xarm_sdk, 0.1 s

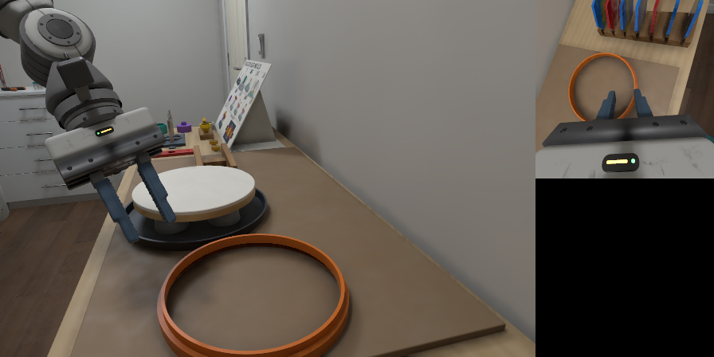R 635 -149 135, 48 -34 -81, -76 -62 -19, 33. Camera 787 -482 316, -5 93 -36, 100 4 -3
arm.set_servo_cartesian([634.8, -149.4, 135.3, -166.9, -33.6, -58.2])
arm.set_gripper_position(252)

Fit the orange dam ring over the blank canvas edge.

arm.set_servo_cartesian([639.2, -165.0, 131.2, -175.2, -38.2, -51.4])
